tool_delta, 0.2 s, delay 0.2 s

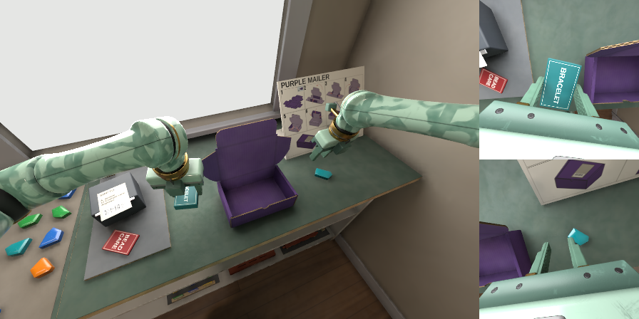R 263 420 424, -9 97 25, 94 -1 35, 34. L -140 402 271, -2 98 18, 99 0 10, 56. Base. Head 0 46. Camera 1337, 0 72 69, 100 0 0

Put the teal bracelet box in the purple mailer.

R500500500 L513618499502499485496 B500500500
